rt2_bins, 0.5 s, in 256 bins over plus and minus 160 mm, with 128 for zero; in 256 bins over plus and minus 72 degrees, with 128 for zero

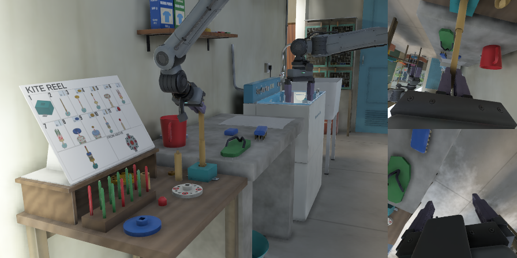R 388 51 950, 0 0 -100, 0 -100 0, 94. L 283 523 957, 60 -60 -53, 71 71 0, 13. Base. Camera -897 925 1147, 93 -30 -21, -31 -95 -3

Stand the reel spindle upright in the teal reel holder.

0 128 128 128 128 128 128 0 128 127 125 128 128 128 169 128 128 128
